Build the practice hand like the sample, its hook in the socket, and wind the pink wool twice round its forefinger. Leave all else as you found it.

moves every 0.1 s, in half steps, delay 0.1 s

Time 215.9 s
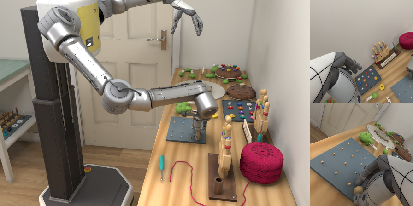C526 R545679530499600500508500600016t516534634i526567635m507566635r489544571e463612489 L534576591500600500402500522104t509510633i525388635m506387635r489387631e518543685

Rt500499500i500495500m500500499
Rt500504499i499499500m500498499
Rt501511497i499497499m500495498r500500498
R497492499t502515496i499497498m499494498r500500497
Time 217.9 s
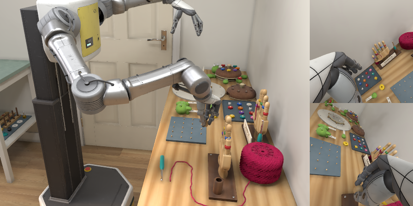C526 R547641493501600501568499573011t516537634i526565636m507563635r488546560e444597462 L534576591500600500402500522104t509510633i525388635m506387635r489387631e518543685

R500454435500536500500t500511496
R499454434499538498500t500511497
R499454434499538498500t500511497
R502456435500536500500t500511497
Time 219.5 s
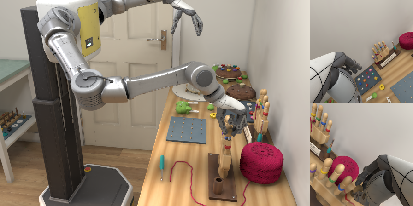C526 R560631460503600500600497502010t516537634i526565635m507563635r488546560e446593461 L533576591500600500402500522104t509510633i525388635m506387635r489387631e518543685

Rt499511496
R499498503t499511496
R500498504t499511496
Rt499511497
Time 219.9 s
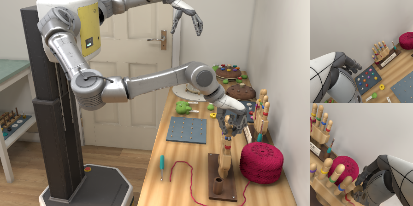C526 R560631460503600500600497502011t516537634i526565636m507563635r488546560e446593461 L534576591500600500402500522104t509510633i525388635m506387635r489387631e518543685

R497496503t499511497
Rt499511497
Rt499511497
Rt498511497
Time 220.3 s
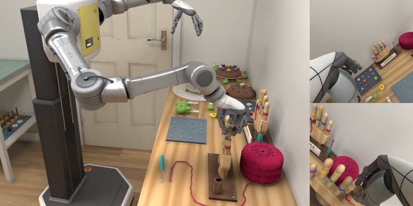C526 R560631460503600500600497502011t516537634i526565636m507563635r488546560e446593461 L534576591500600500402500522104t509510633i525388635m506387635r489387631e518543685

R496500501t498511497
R496502501t498511496
R496504501t498511496
R499504503t498511496
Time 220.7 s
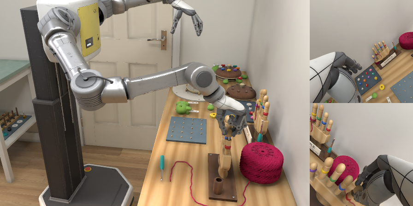C526 R560631460503600500600497502011t516537634i526565636m507563635r488546560e446594461 L534576591500600500402500522104t509510633i525388635m506387635r489387631e518543685

R499506503t498511497
R499504503t498511497i498493497
R497502503t498511497
Rt498511497
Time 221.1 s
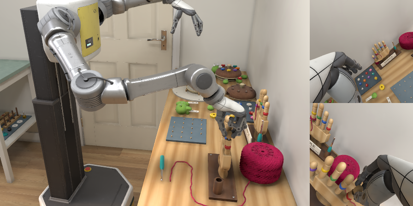C526 R560633460503600500600497502011t516537634i526564635m507563635r488546560e446594462 L534576591500600500402500522104t509510633i525388635m506387635r489387631e518543685

Rt498512497
Rt498514495i499492497m500495498
Rt499516495i498491497m500494498
Rt499516495i498490497
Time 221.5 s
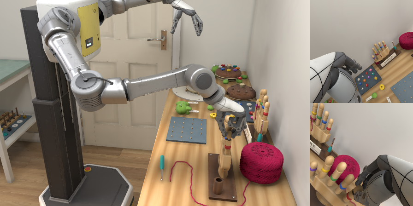C526 R560633460503600500600497502010t516537634i526565635m507563635r488546560e446594462 L533576591500600500402500522104t509510633i525388635m506387635r489387631e518543685

R499500503t499519493i498489496m499492497
R499506503t500525490i497485495m499489495
R497512503t500526489i497485494
R497516503t500526490m500489495
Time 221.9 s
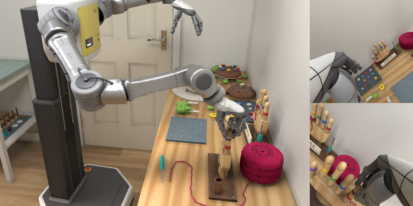C526 R560633460503600500600497502009t517538634i526565635m506562635r488546560e446595462 L533576591500600500402500522104t509510633i525388635m506387635r489387631e518543685

R498520501t500525490
R496526501t500525490
R497528503t500525489
R497528503t503527489i497487495m499487494
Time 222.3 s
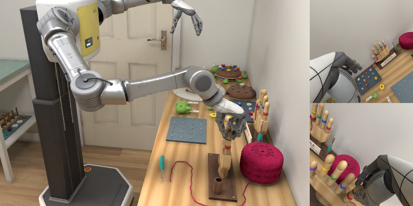C526 R560634460504600500600496502009t517538634i526564635m507563635r488546560e446595462 L533576591500600500402500522104t509510633i525388635m506387635r489387631e518543684

Rt503527489
Rt503527489
Rt503527489
R496518501t502521493i498490497m499491496
R496508501t501507498i499497499m500497499
R496498501t500499500i500501500m501500500
R496498501m501501500
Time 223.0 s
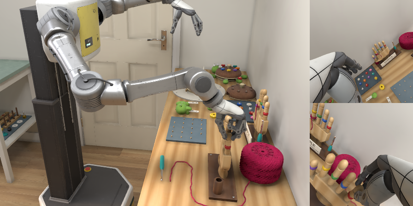C526 R560635460503600500600497502010t516538634i526565635m506562635r488546560e446596462 L533576591500600500402500522104t509510633i525388635m506387635r489387631e518543684

R497498503m500501500
R495496504t500500499i500501500m500501500
Rt500498500i500503500m500503500
Rt500497500m500503500
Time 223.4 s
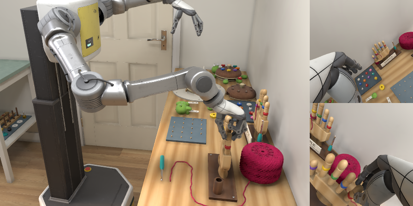C526 R560635460503600500600497502014t516536634i526567635m507564635r488546560e446595462 L534576591500600500402500522104t509510633i525388635m506387635r489387631e518543685

R497488503i500502499
R499466503t500499500i500500499m500502500e509480496
R489446504500502500500t500498500i500502500m500504499r500499502e502472488
R462438509t499496500i500504501m500506500r500499505
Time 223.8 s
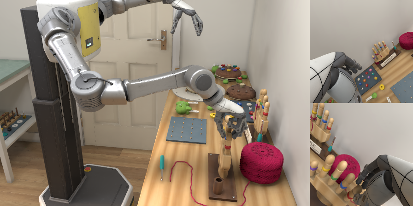C526 R560633460503600500600497502019t516533634i526570634m507568635r488546560e446594461 L534576591500600500402500522104t509510633i525388635m506387635r489387631e518543685

R435454515503502501500i500503501r501497507
R418492520505502502500t499497501m500502501r501498507
R412530527507502501500r500499506
R418554531507500501500t500499500
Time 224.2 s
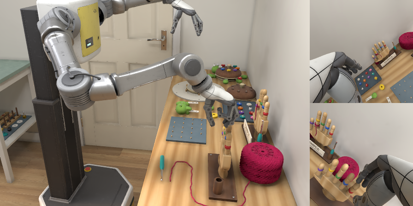C526 R549624462502600501600498500028t515529634i526573635m507573635r489543567e435591455 L533576591500600500402500522104t509510633i525388635m506387635r489387631e518543685

R423566533507500501500r500500502
R427570533508502503500
R427570533508502503500
R427568533505502502500
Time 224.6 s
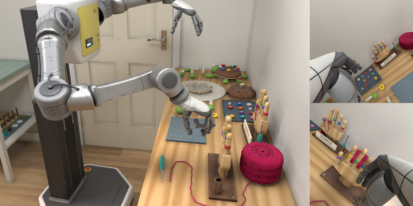C526 R532637469502600506600498499028t515528634i526573635m507573635r489543571e419598453 L534576591500600500402500522104t509510633i525388635m506387635r489387631e518543685

R425568534505502502500
R428568535507502501500
R429570533
R431572532504500500500
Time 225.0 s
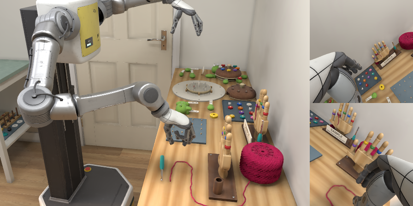C526 R517652475501599510600499497029t515528634i526573635m507573635r489543571e404605454 L533576591500600500402500522104t509510633i525388635m506387635r489387631e518543685

R440568528505500502500
R461560520504502500500
R481546512
R491524506
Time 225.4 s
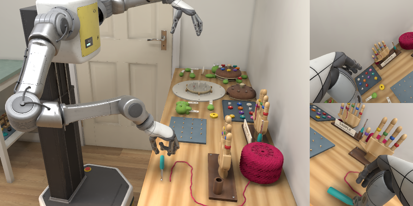C526 R505666481501599514600500496029t515528634i526573635m507573635r489543571e393612458 L533576591500600500402500522104t509510633i525388635m506387635r489387631e518543685

hold
hold
hold
R500512504
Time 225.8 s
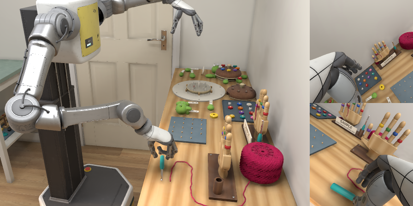C526 R504670481501599514600500496029t515528634i526573635m507573635r489543571e391614460 L534576591500600500402500522104t509510633i525388635m506387635r489387631e518543685

R499528507
R499538507500502500500
R498538505
R498534505500502500500
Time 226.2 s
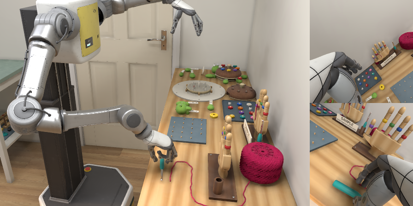C526 R504676482501599514600500495029t515528634i526573635m507573635r489543571e392617462 L534576591500600500402500522104t509510633i525388635m506387635r489387631e518543684

R499530503t500501500i500498500m500498500
R499520503t501504500i500495500m500495500
R498508501m500495500
R498502501t501504500i500495500m500495500
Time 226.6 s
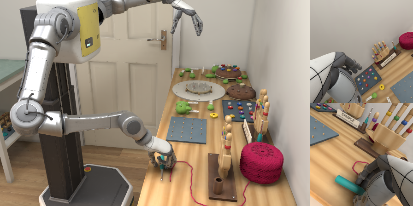C526 R504682482501599514600500495023t515530634i526569635m507570635r489543571e392620464 L533576591500600500402500522104t509510633i525388635m506387635r489387631e518543684

Rt500503500i500495500m500495500
R499500503t500503501i499495500m500495500
Rt500503501i499494500m500494500
Rt500501500i500499500m500499500
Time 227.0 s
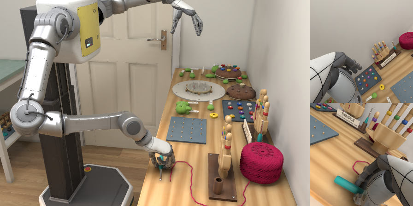C526 R504682482501599514600500495015t516533635i526564636m507564636r489543571e392621464 L533576591500600500402500522104t509510633i525388635m506387635r489387631e518543685

Rt501509497i499496498m499497498r500500499
R498498501t502518494i499493497m499494496r500500497
R498488501t502522492i498490496m499490495
R499474503497498499500t502521493r500500497
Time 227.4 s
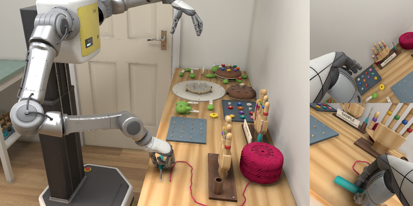C526 R504682482501599514600500495012t516535634i526563635m507563635r489543569e392621464 L534576591500600500402500522104t509510633i525388635m506387635r489387631e518543685

R498450505489492494500t502521493i498489496r500500497
R498432505478488489500t502521493m500490496r500500497
R503428501473484487500t502521493r500500497
R508436493472482483500t501521493r500501497
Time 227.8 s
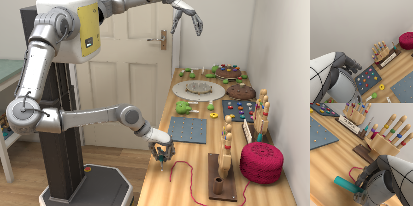C526 R504671482506600504600494501012t516535634i526563635m507563635r489543565e390617462 L533576591500600500402500522104t509510633i525388635m506387635r489387631e518543684

R516450487472482483500t501521493r500501497
R520462481470482484500t501521492
R524470480470482484500t501521492r500501498
R525478477470482484500t501521492
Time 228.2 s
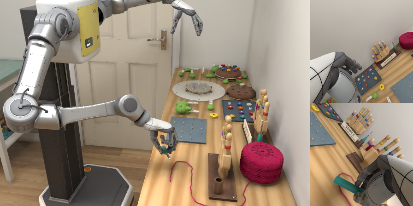C526 R509662478518597484597485517011t516535634i526563635m507563635r489544562e390614460 L534576591500600500402500522104t509510633i525388635m506387635r489387631e518543685

R525482477471482481500t501520493r500501499
R526482474471482481500t501520493r500502499
R526484474469482482500t501520493
R526484474470482484500t501520493
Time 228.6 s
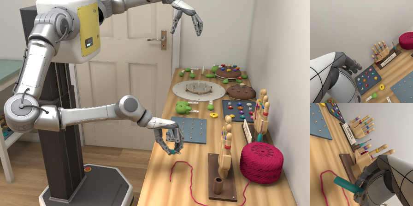C526 R515657471533589468592478534012t516535634i526563635m507563635r489546560e390614459 L533576591500600500402500522104t509510633i525388635m506387635r489387631e518543684

R526484474470482484500t501520493
R526484473469482482500t501520493
R526486473469482482500t501520493
R526486473470482484500t501520493
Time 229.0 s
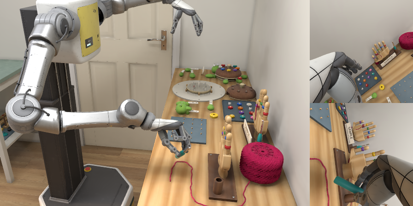C526 R522654465548575455583477550012t516535634i526563635m507563635r489547560e391614460 L534576591500600500402500522104t509510633i525388635m506387635r489387631e518543685

R526484473472482483500t501520493
R526484473471480481500t501520493
R528486472469480482500t501520493
R528486472470482484500t501520493
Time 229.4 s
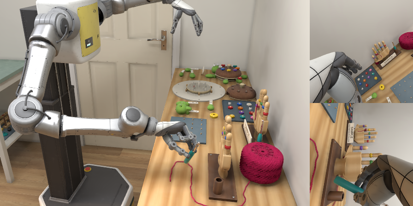C526 R529651458564558449572480566012t516535634i526563635m507563635r489547560e393616461 L534576591500600500402500522104t509510633i525388635m506387635r489387631e518543685

R529486471470482484500t501520493
R529486471469482482500t501520493
R535490473471482481500t501520493
R539492474472482483500t501520493
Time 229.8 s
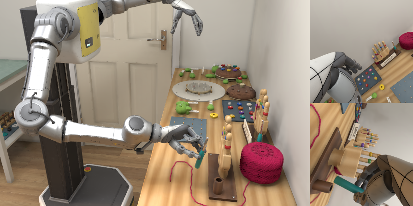C526 R536648452576537447560487579012t516535634i526563635m507563635r489547560e397619463 L534576591500600500402500522104t509510633i525388635m506387635r489387631e518543685

R548498479470482484500t501520493
R553506483472484483500t501520493
R544518491480488488500t501520493
R530526499487494494500t501520493
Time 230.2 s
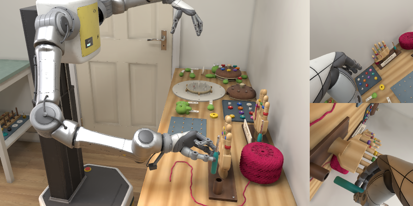C526 R547648447586517452549498587012t516535634i526563635m507563635r489547560e407624468 L534576591500600500402500522104t509510633i525388635m506387635r489387631e518543685

R512518502495498498500t501520493
Rt500520493
R496496501500500500500t500520493
Rt500520493
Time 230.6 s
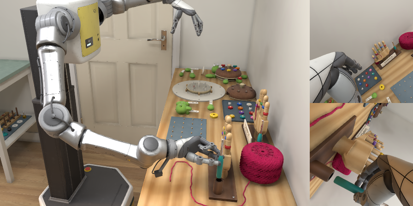C526 R550651447587514453547500588012t516535634i526563635m507563635r489547560e412627471 L533576591500600500402500522104t509510633i525388635m506387635r489387631e518543685

R499500503t500520493
R501508502502500499500t500520493
R500514500504500499500t500520493
R500516500504500499500t500520493
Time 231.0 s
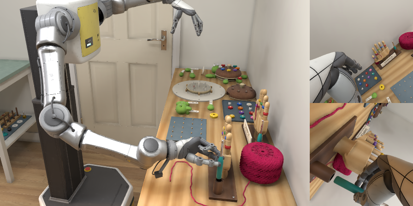C526 R550653447587514454547499588012t516535634i526563635m507563635r489547560e413627471 L534576591500600500402500522104t509510633i525388635m506387635r489387631e518543685

R499514503t500520493
R499508503t500520493
Rt500520493
Rt500520493
